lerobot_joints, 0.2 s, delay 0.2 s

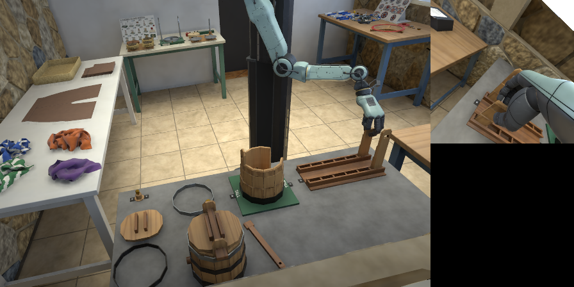R joints -98 19 75 -29 -72 54, 80 612 167, 0 0 -100, 68 73 0, 28, tips 19 33 148, 30 79 150, 8 80 149, -13 49 80. Torso joints 830. Base. Camera 1407 756 935, -65 -52 -56, -58 81 -8
{"j1.pos": -97.7, "j2.pos": 19.4, "j3.pos": 75.5, "j4.pos": -29.4, "j5.pos": -71.7, "j6.pos": 54.4, "grip.pos": 24, "thumb_x.pos": 19.1, "thumb_y.pos": 32.7, "thumb_z.pos": 148.3, "index_x.pos": 30.5, "index_y.pos": 79.4, "index_z.pos": 149.9, "middle_x.pos": 8.3, "middle_y.pos": 80.0, "middle_z.pos": 149.4, "ring_x.pos": -13.3, "ring_y.pos": 48.6, "ring_z.pos": 79.6, "t1.pos": 829.6, "forward.pos": 0.0, "left.pos": 0.0, "turn_left.pos": 0.0}

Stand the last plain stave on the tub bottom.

{"j1.pos": -97.7, "j2.pos": 19.3, "j3.pos": 75.5, "j4.pos": -29.4, "j5.pos": -71.7, "j6.pos": 54.3, "grip.pos": 16, "thumb_x.pos": 19.1, "thumb_y.pos": 37.7, "thumb_z.pos": 148.3, "index_x.pos": 30.5, "index_y.pos": 73.4, "index_z.pos": 149.9, "middle_x.pos": 8.3, "middle_y.pos": 75.9, "middle_z.pos": 149.4, "ring_x.pos": -13.3, "ring_y.pos": 48.0, "ring_z.pos": 79.0, "t1.pos": 829.6, "forward.pos": 0.0, "left.pos": 0.0, "turn_left.pos": 0.0}
